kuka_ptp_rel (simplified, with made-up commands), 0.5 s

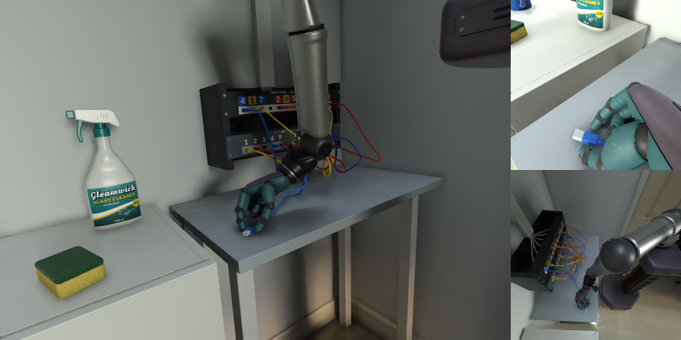R joints -38 86 -18 94 -40 -60 69, 433 302 794, -29 52 -81, 88 48 -1, 12, tips 16 28 124, 16 65 125, 7 44 74, -10 40 66, -21 39 59. Torso joints 848. Base. Camera -40 586 1031, 82 -53 -20, -56 -83 -8

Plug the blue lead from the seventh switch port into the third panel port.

PTP_REL {A1 0.02, A2 -0.73, A3 -0.14, A4 0.66, A5 -0.31, A6 -0.06, A7 0.12}
GRIP(0.0)
SET_thumb({thumb_x 1.7, thumb_y 18.5, thumb_z -6.1})
SET_index({index_x 2.4, index_y -16.9, index_z -5.9})
SET_middle({middle_x 0.1, middle_y 0.1, middle_z -5.2})
SET_ring({ring_x 0.1, ring_y 0.4, ring_z -4.3})
SET_little({little_x 1.2, little_y 0.3, little_z -4.3})
